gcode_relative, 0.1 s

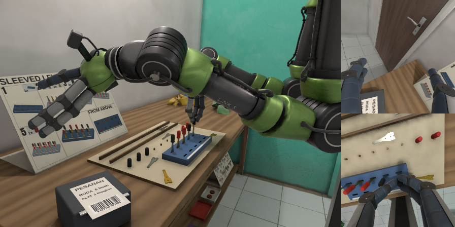R 435 -87 105, 0 0 -100, -14 -99 0, 1, tips 0 -9 146, 12 8 146, -12 10 146. L 509 474 261, 65 57 -50, 75 -58 32, 126, tips 0 75 145, 12 -74 147, -12 -74 147. Base. Camera 109 739 364, 44 -86 -27, -88 -47 4

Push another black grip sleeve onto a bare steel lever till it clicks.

T1 G91 G1 X0.5 Y0.0 Z-1.8 A0.0 B0.0 C0.0 S0.0
